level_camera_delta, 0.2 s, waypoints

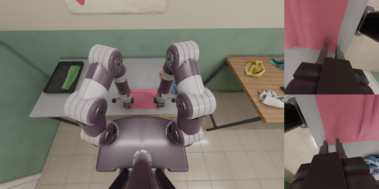R 130 724 285, 0 100 0, 0 0 100, 28. L -107 724 283, 0 100 1, 0 1 -100, 28. Base. Head 0 62. Camera 1561, 0 88 47, 100 0 0

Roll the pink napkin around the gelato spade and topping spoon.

R500502501501500500500 L500502501500500500500 B500500500
